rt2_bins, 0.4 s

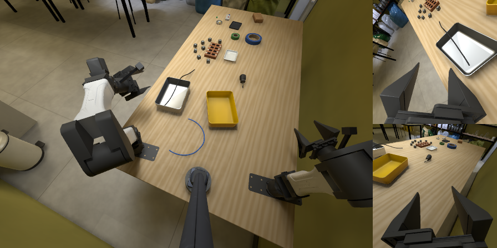R 291 -353 134, 83 44 -34, 54 -79 30, 75. L 327 336 162, 79 -17 -59, -57 -55 -61, 69. Camera -96 19 628, 47 14 -87, 28 -96 0

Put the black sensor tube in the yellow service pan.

0 128 128 128 128 128 128 0 131 116 120 187 158 80 31
